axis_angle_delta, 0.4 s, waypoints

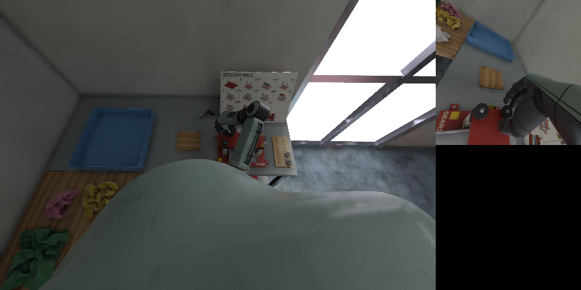R 508 -217 946, 1 0 -100, 78 63 1, 38, tips 19 27 149, 30 84 150, 8 84 150, -13 48 80. Base. Camera 89 -22 1699, 43 -15 -89, -34 -94 0

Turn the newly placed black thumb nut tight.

position: 0.0 0.0 0.0; rotation: 0.06 0.99 0.12 0.2; gripper: 3.0; thumb: 0.0 0.6 0.0; index: 0.0 -0.4 0.0; middle: 0.0 -0.5 0.0; ring: 0.0 0.0 0.0
base: 0.0 0.0 0.0
